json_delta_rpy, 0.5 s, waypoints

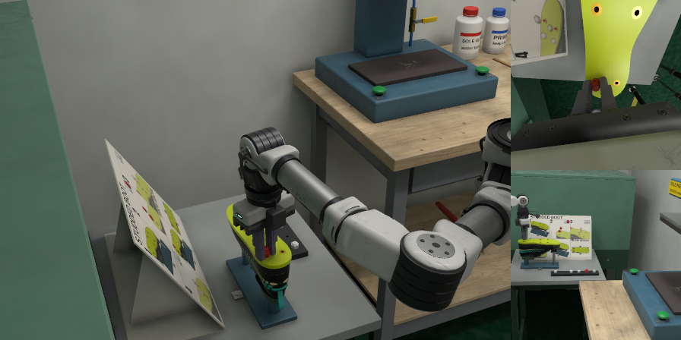R 631 231 961, 0 0 -100, -36 -93 0, 15. Base. Camera 125 1052 1717, 46 -72 -51, -85 -52 -3

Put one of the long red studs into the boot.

{"arm": {"position": {"x": 0.5, "y": 0.7, "z": -0.1}, "rotation": {"roll": 0.2, "pitch": -0.1, "yaw": -70.8}, "grip": 0.00}, "base": {"forward": -0.1, "left": -0.1, "turn_left": 0.0}}
